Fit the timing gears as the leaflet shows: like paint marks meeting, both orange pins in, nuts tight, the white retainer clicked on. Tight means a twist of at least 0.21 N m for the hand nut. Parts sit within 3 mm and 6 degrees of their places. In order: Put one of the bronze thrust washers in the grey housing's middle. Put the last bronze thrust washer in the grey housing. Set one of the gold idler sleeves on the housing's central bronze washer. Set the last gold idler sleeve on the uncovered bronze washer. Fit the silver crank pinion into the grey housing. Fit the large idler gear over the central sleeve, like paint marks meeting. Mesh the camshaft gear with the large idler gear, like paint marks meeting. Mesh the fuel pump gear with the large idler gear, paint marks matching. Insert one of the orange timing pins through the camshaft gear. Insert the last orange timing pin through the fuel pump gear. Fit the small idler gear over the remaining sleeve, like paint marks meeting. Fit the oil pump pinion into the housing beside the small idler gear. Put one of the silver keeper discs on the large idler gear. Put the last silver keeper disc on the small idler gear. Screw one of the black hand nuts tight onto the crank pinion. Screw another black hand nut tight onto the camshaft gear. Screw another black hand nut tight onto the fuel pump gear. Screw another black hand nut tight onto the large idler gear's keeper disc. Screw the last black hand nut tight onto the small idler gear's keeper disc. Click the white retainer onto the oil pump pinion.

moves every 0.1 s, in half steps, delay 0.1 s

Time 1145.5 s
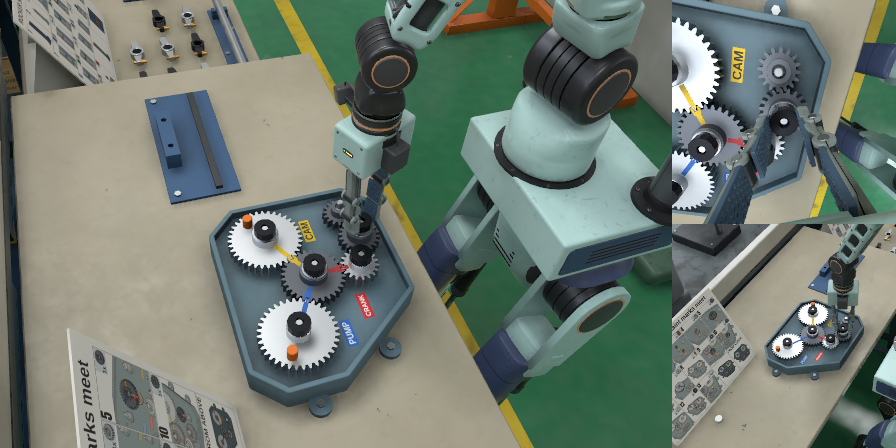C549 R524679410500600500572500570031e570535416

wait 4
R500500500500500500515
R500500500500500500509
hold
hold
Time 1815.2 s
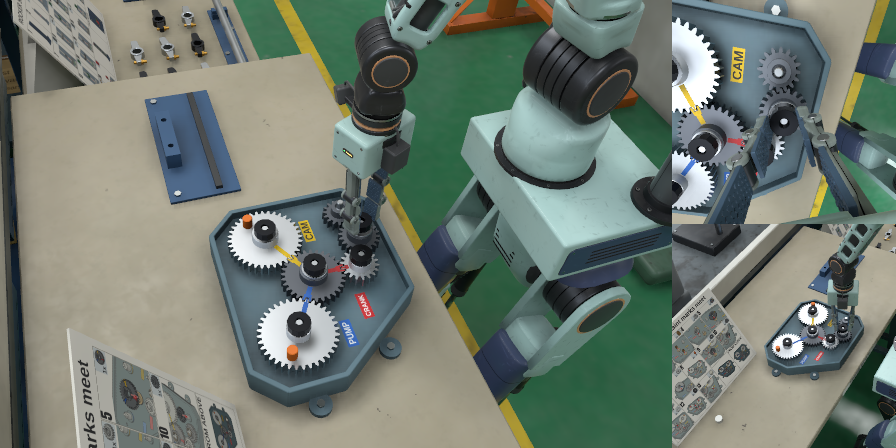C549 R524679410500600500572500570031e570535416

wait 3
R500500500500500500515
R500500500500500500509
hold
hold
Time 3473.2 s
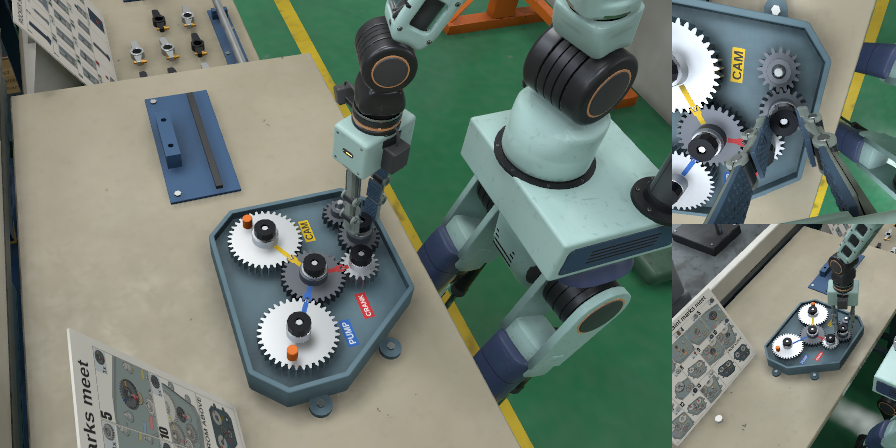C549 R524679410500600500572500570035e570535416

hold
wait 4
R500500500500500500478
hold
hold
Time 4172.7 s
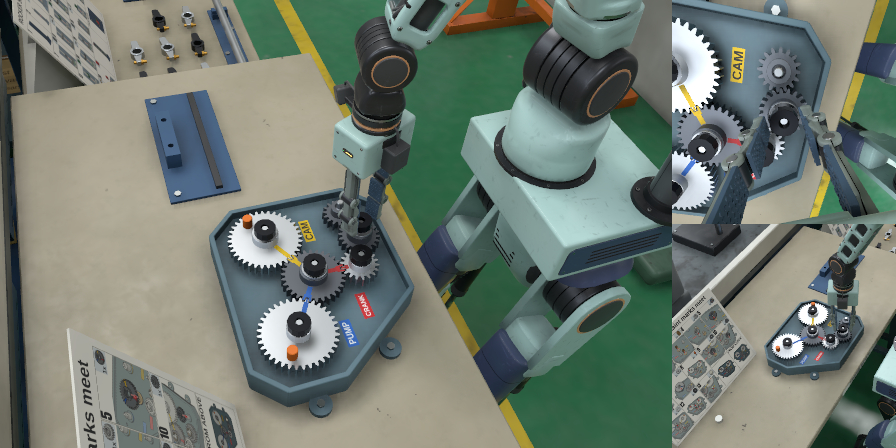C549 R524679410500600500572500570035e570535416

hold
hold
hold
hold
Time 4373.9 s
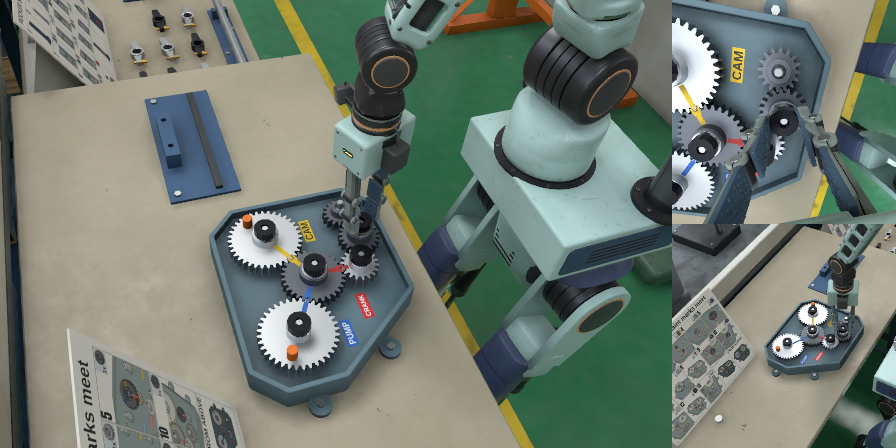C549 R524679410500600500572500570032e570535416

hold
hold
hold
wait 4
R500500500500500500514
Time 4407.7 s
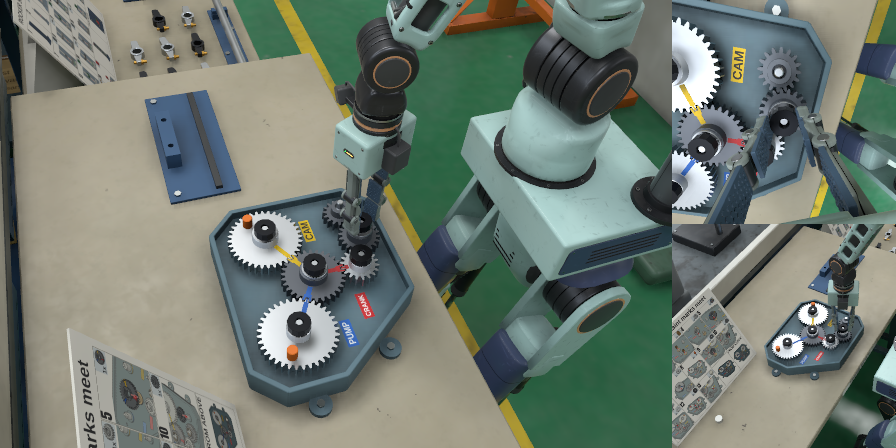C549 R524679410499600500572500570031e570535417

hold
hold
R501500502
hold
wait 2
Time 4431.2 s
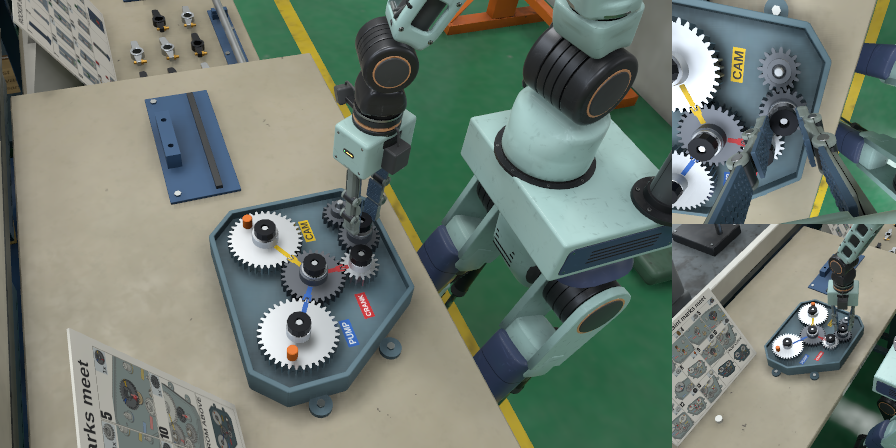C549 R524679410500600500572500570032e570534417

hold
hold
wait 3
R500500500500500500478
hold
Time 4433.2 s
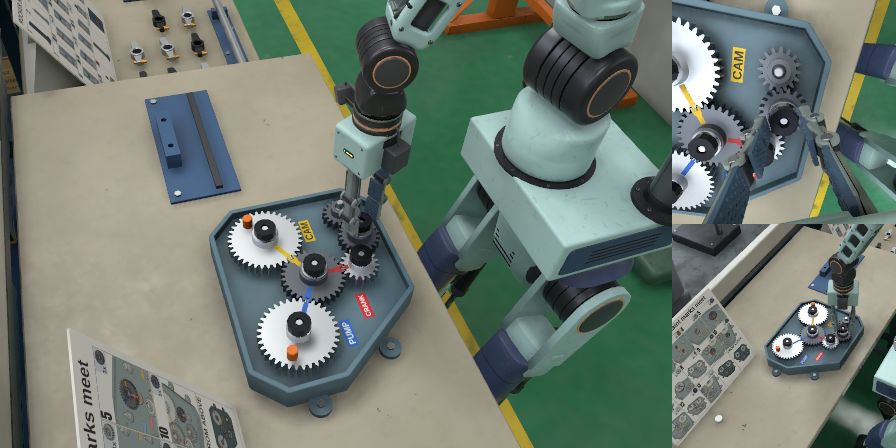C549 R524679410500600500572500570041e570534417

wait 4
R500500500500500500478
hold
hold
hold
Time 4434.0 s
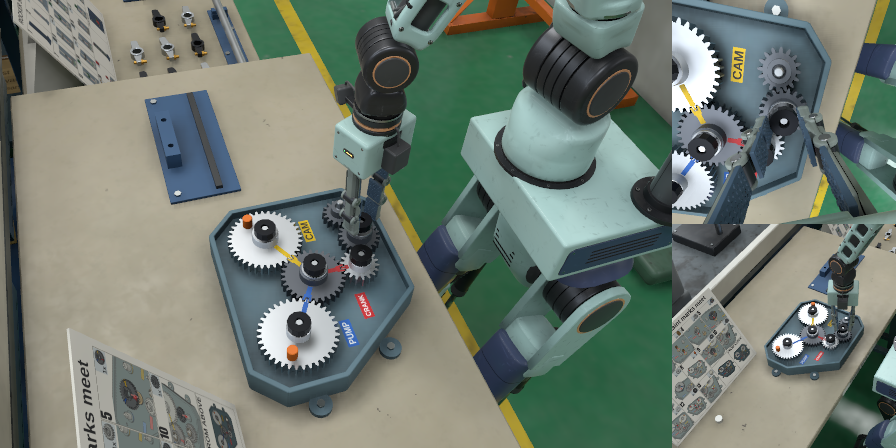C549 R524679410500600500572500570032e570534417

hold
hold
hold
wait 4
R500500500500500500514
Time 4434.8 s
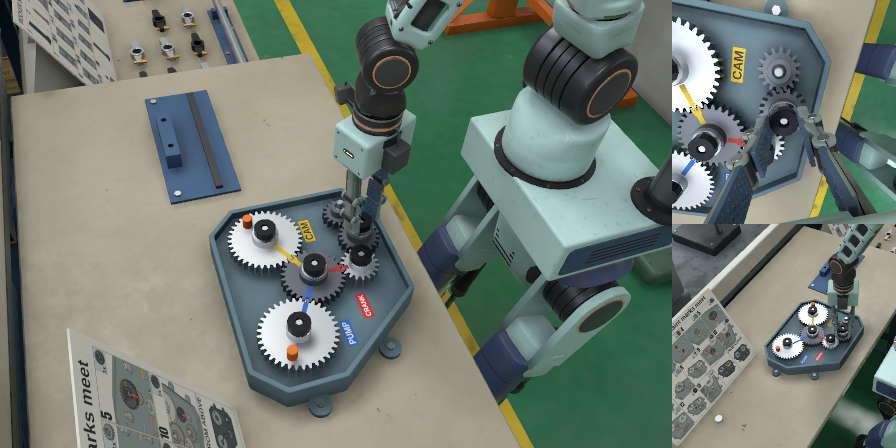C549 R524679410500600500572500570031e570534417

R500500500500500500509
hold
hold
hold
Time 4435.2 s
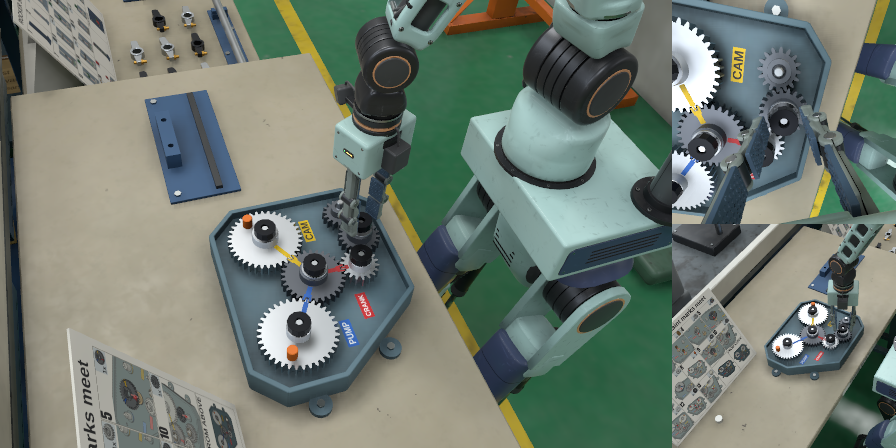C549 R524679410500600500572500570041e570534417

hold
hold
hold
R500500500500500500478
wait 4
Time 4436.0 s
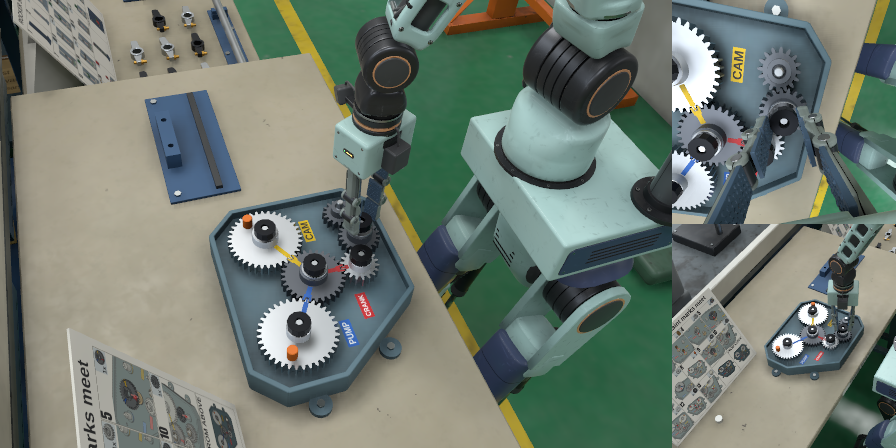C549 R524679410500600500572500570032e570534417

hold
hold
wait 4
R500500500500500500515
R500500500500500500509
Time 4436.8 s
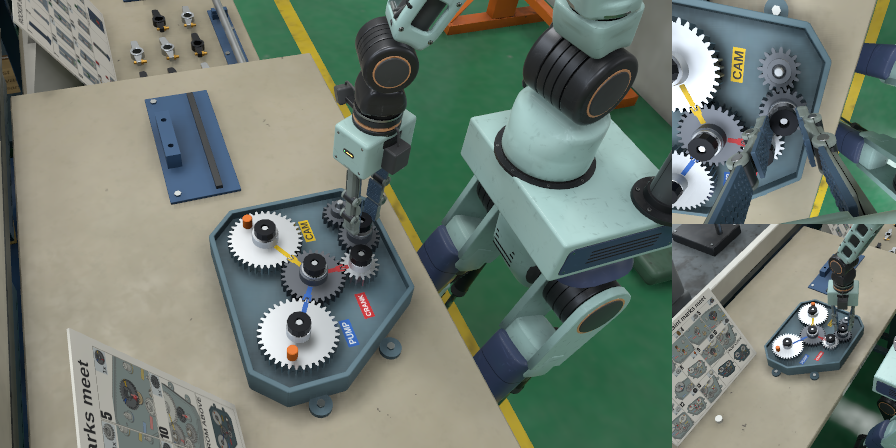C549 R524679410500600500572500570031e570534417

hold
hold
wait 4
R500500500500500500478
hold
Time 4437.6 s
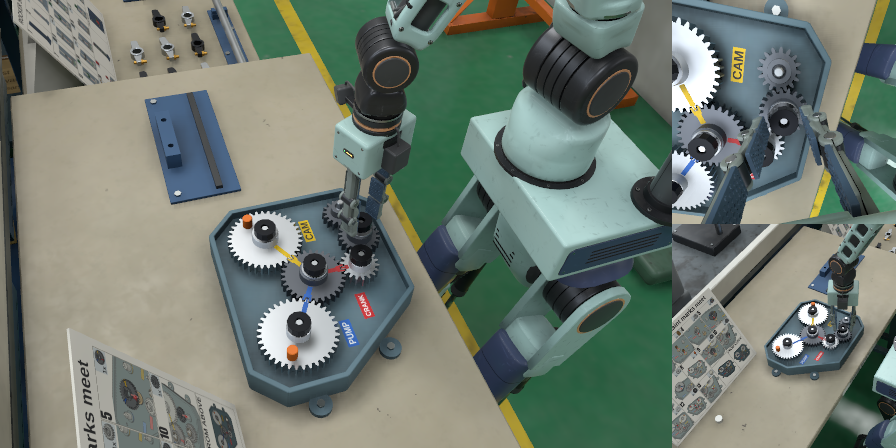C549 R524679410500600500572500570041e570534417

hold
hold
hold
hold
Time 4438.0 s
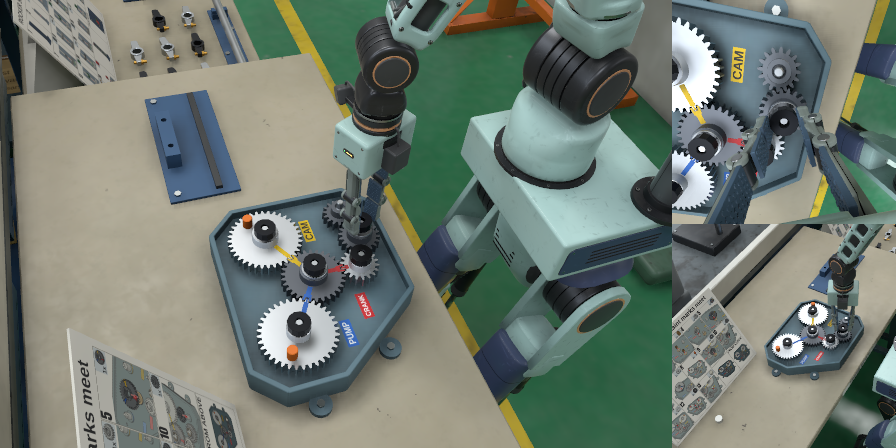C549 R524679410500600500572500570032e570534417

hold
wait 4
R500500500500500500514
R500500500500500500509
hold
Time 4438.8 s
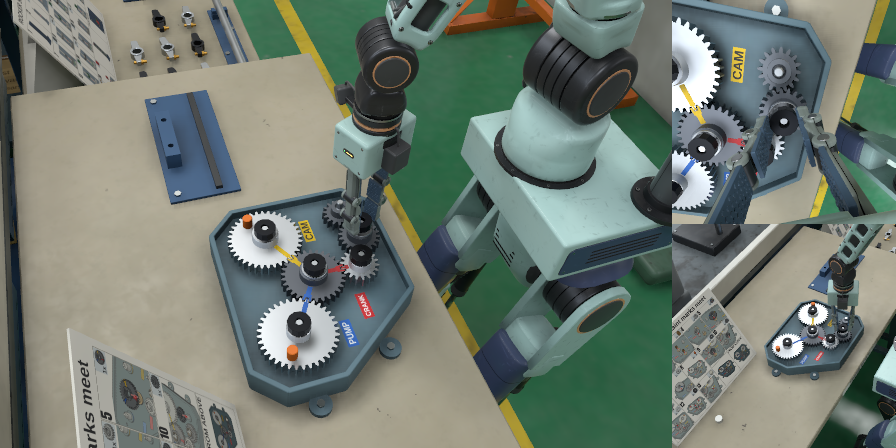C549 R524679410500600500572500570033e570534417

hold
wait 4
R500500500500500500478
hold
hold
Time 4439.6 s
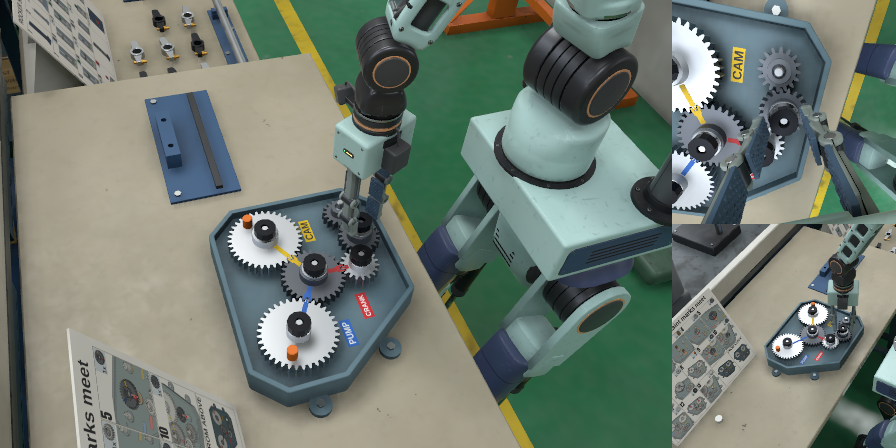C549 R524679410500600500572500570039e570534417

hold
hold
hold
hold
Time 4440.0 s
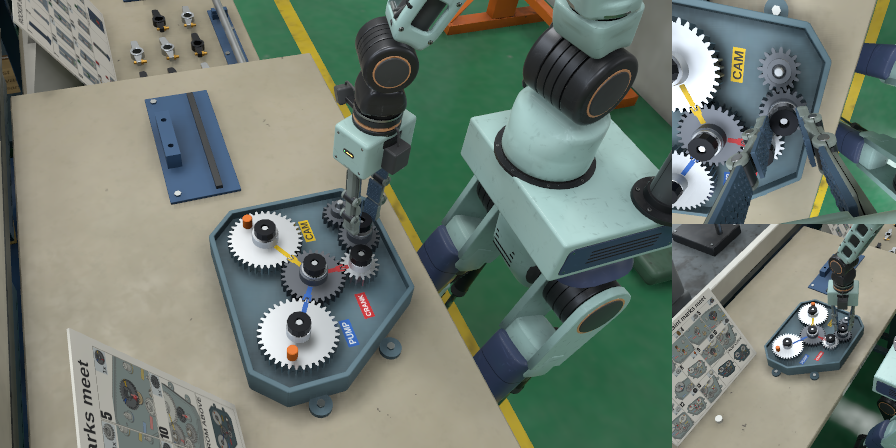C549 R524679410500600500572500570031e570534417

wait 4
R500500500500500500514
R500500500500500500509
hold
hold
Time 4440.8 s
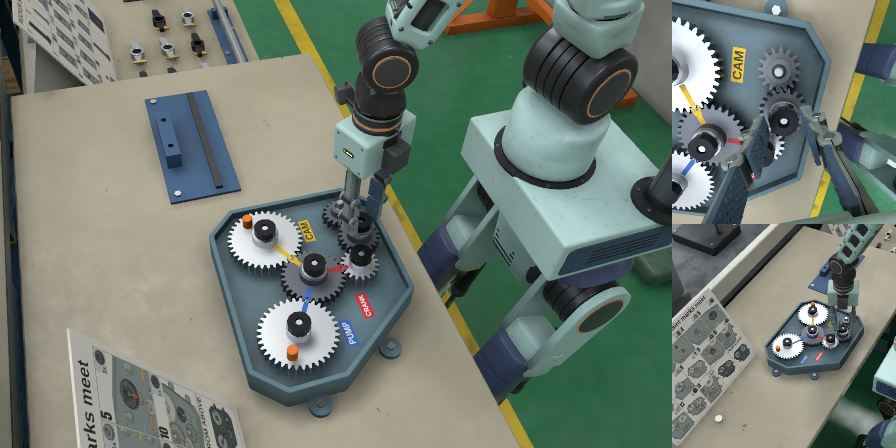C549 R524679410500600500572500570041e570534417

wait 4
R500500500500500500478
hold
hold
hold
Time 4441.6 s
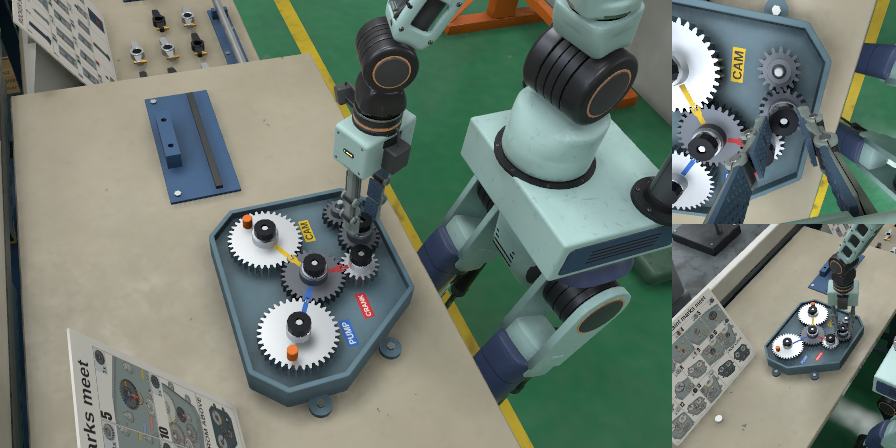C549 R524679410500600500572500570032e570534417

hold
hold
hold
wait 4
R500500500500500500514
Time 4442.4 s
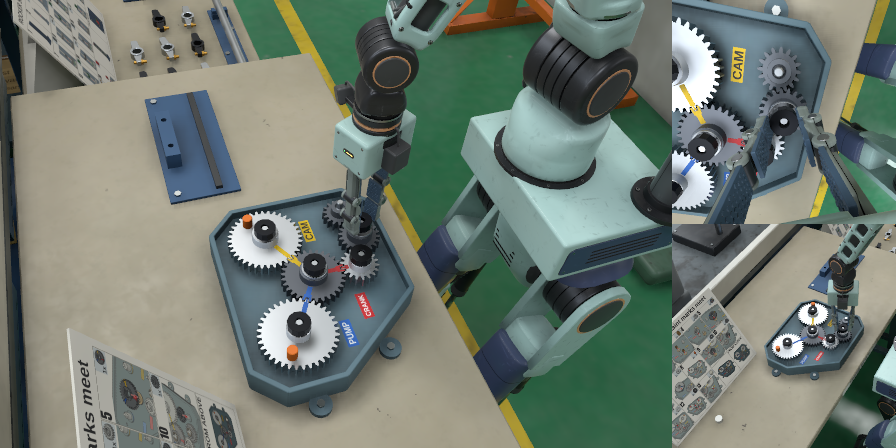C549 R524679410500600500572500570031e570534417

R500500500500500500509
hold
hold
hold
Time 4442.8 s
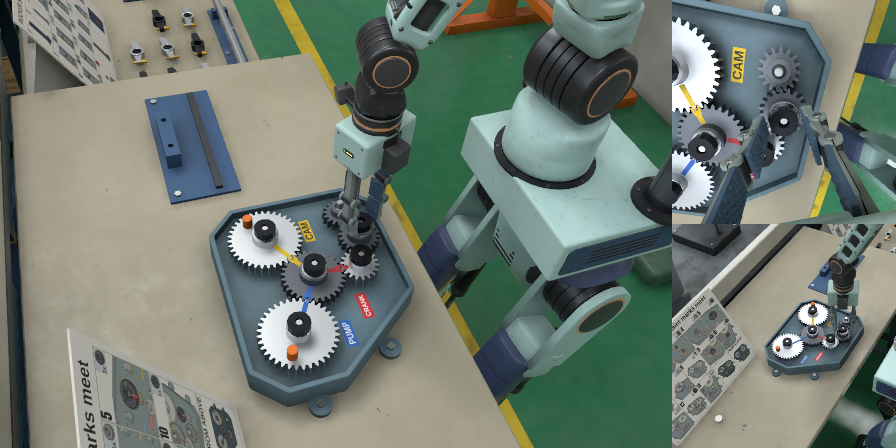C549 R524679410500600500572500570041e570534417

hold
hold
hold
R500500500500500500478
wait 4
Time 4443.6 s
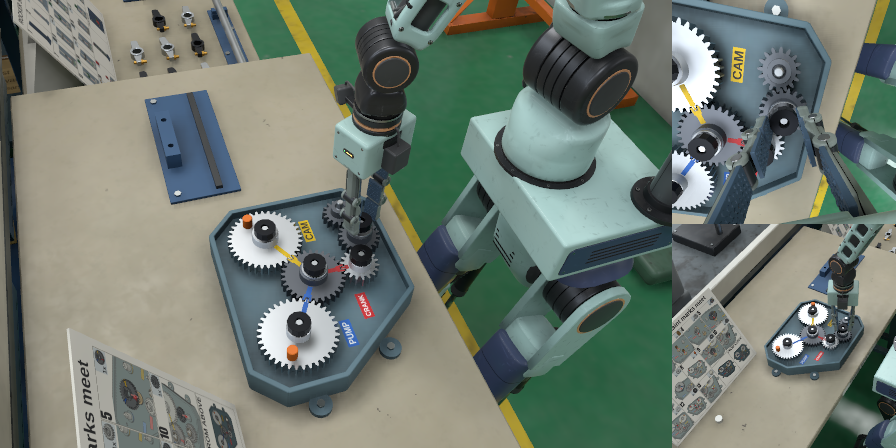C549 R524679410500600500572500570032e570534417

hold
hold
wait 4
R500500500500500500515
R500500500500500500509
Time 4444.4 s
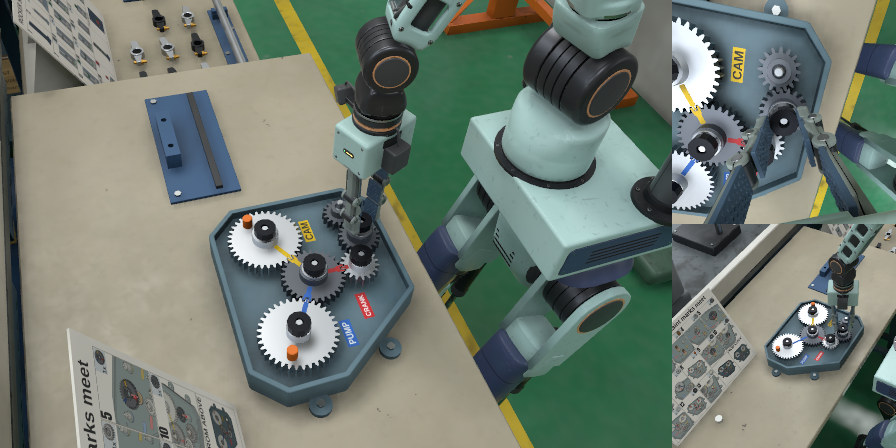C549 R524679410500600500572500570031e570534417

hold
hold
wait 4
R500500500500500500478
hold
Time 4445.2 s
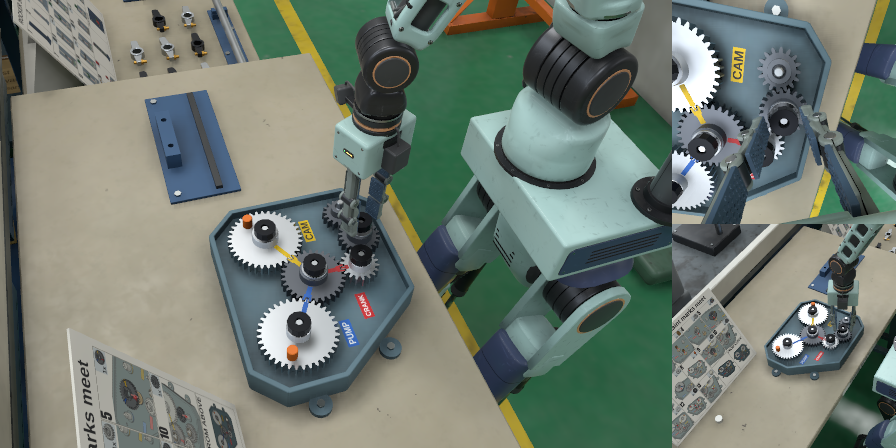C549 R524679410500600500572500570041e570534417

hold
hold
hold
hold
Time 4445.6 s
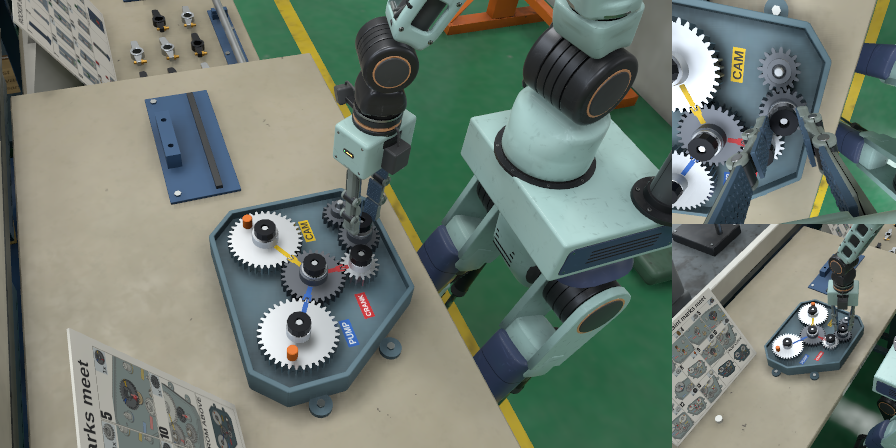C549 R524679410500600500572500570032e570534417

hold
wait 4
R500500500500500500515
R500500500500500500509
hold
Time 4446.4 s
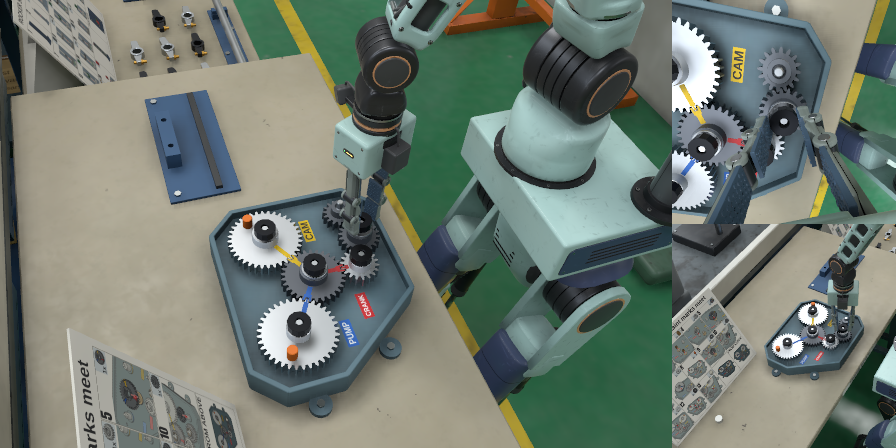C549 R524679410500600500572500570036e570534417

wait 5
R500500500500500500478
hold
hold
hold
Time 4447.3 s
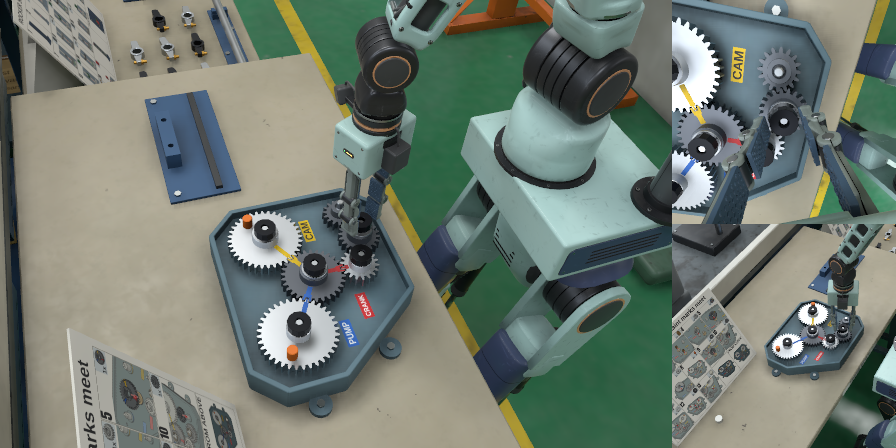C549 R524679410500600500572500570034e570534417

hold
hold
hold
hold
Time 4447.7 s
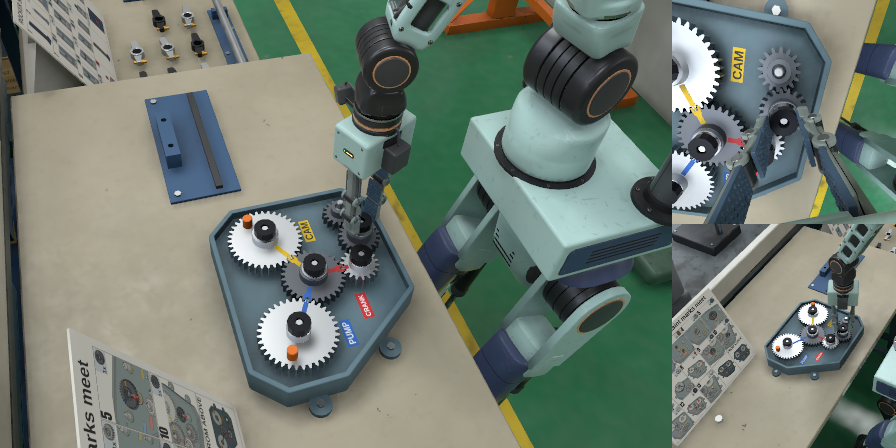C549 R524679410500600500572500570031e570534417

hold
hold
hold
R500500500500500500514
R500500500500500500509
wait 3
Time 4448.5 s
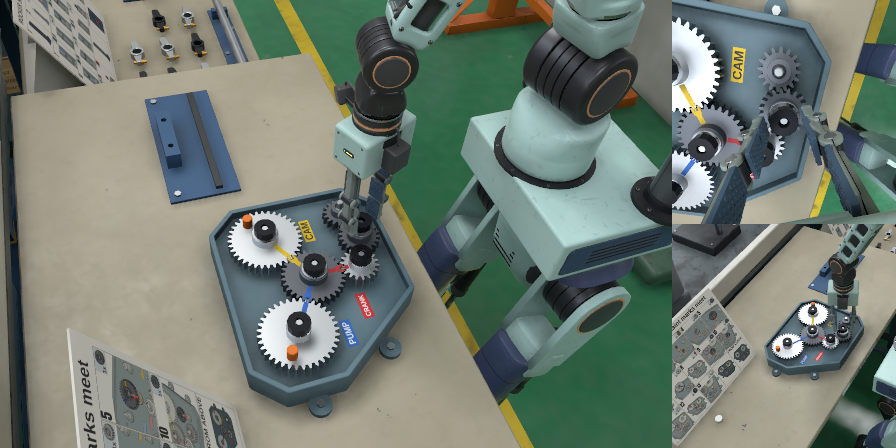C549 R524679410500600500572500570040e570534417

hold
hold
hold
R500500500500500500478
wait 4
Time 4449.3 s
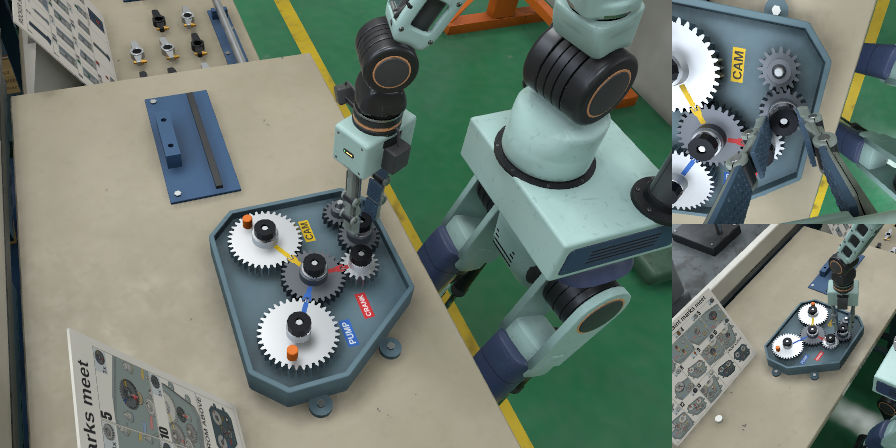C549 R524679410500600500572500570032e570534417

hold
hold
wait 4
R500500500500500500515
R500500500500500500509
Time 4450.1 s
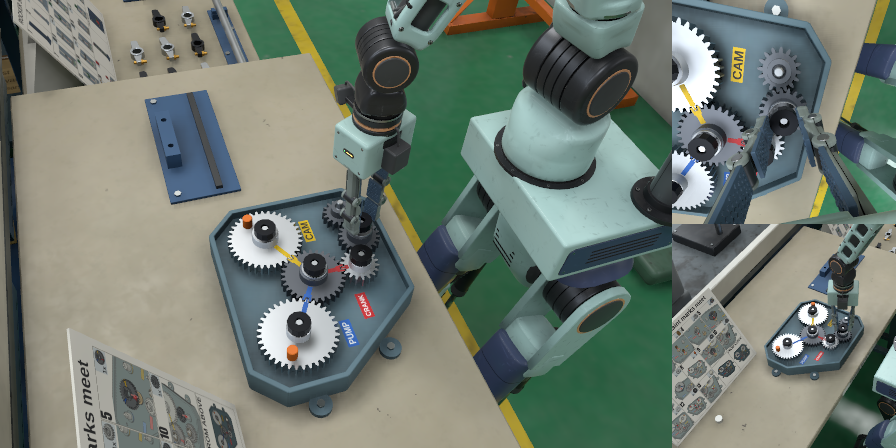C549 R524679410500600500572500570031e570534417

hold
hold
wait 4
R500500500500500500478
hold
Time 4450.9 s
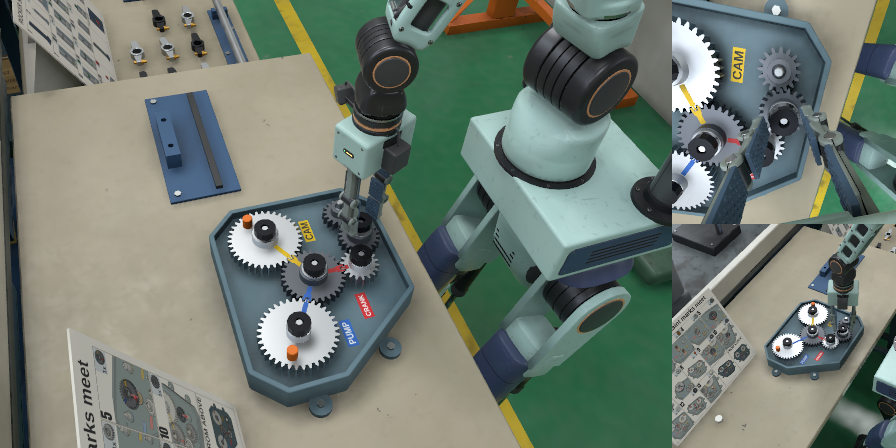C549 R524679410500600500572500570041e570534417

hold
hold
hold
hold
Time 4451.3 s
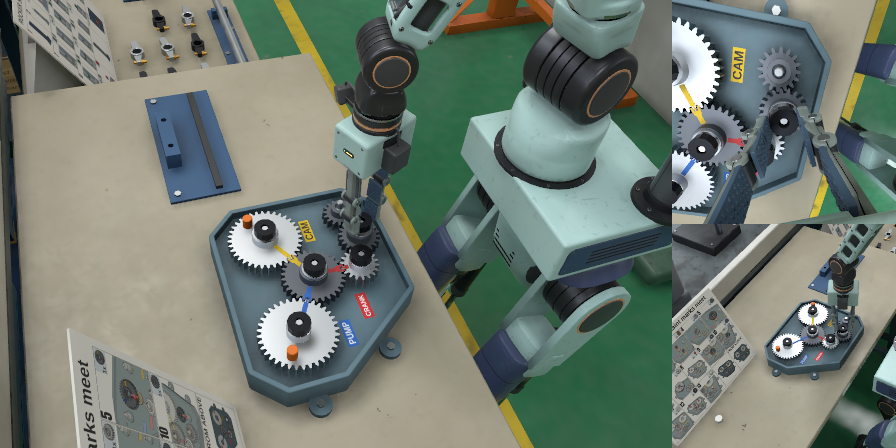C549 R524679410500600500572500570032e570534417

hold
hold
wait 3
R500500500500500500514
R500500500500500500509
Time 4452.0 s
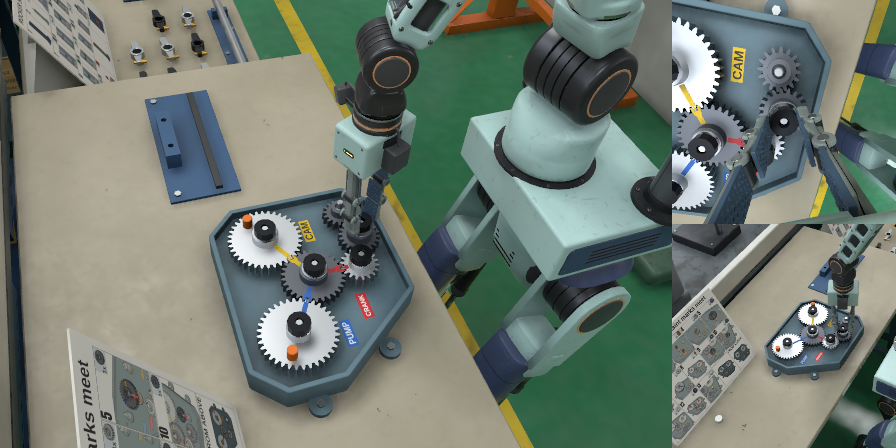C549 R524679410500600500572500570032e570534417

hold
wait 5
R500500500500500500478
hold
hold
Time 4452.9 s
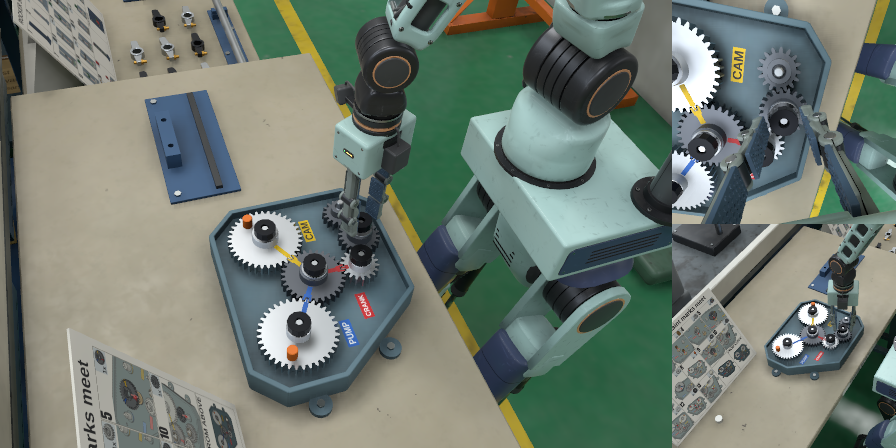C549 R524679410500600500572500570040e570534417

hold
hold
hold
hold
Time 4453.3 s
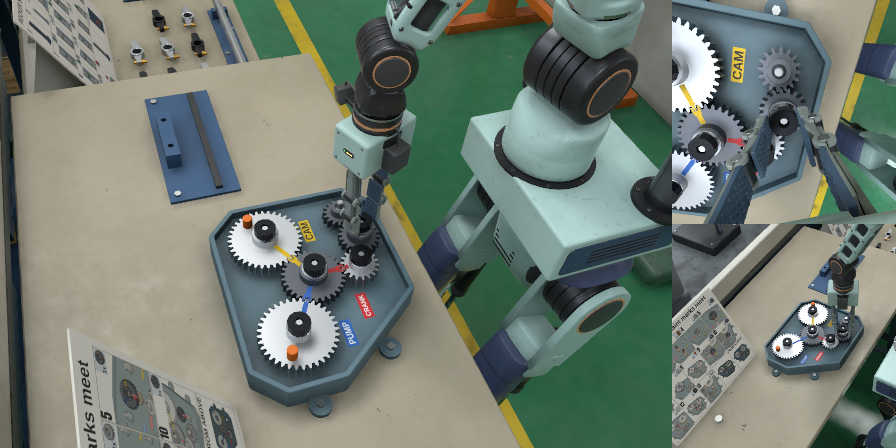C549 R524679410500600500572500570031e570534417

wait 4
R500500500500500500515
R500500500500500500509
hold
hold
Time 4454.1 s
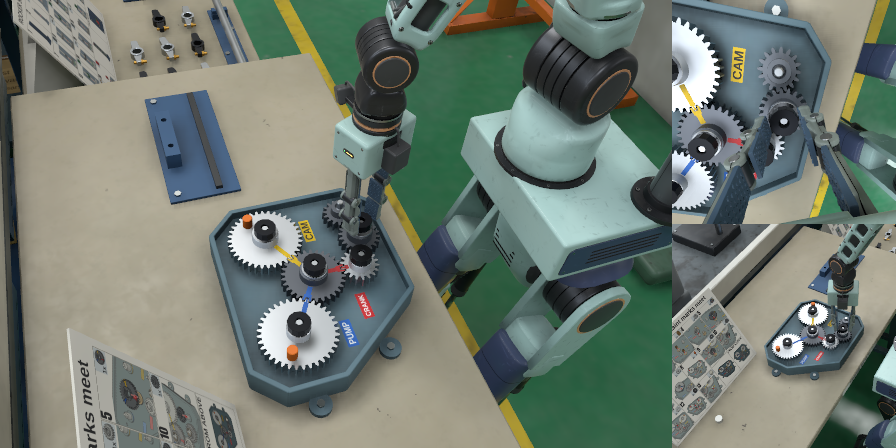C549 R524679410500600500572500570040e570534417

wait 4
R500500500500500500478
hold
hold
hold
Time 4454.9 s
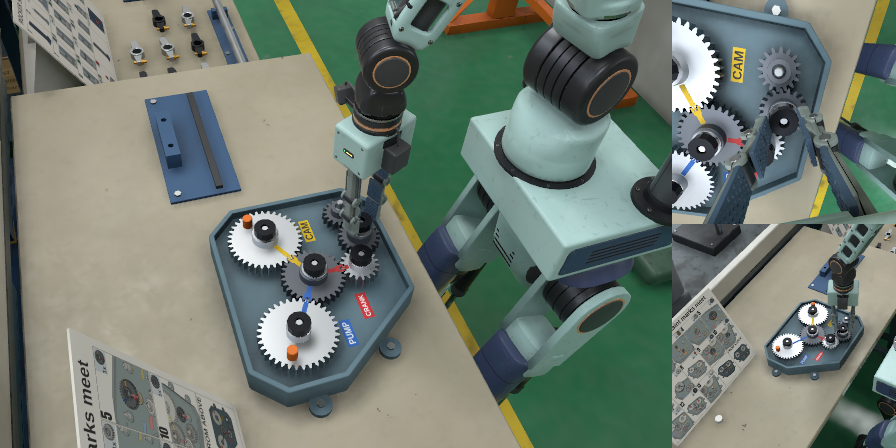C549 R524679410500600500572500570032e570534417

hold
hold
hold
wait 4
R500500500500500500515
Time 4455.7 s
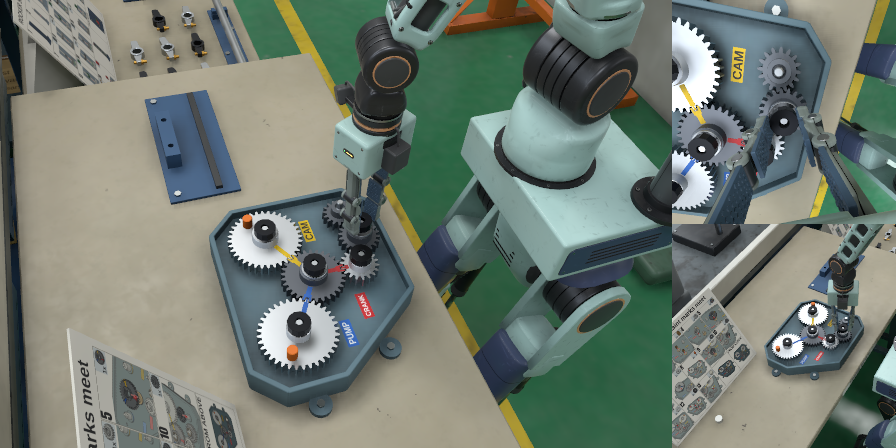C549 R524679410500600500572500570031e570534417

R500500500500500500509
hold
hold
hold
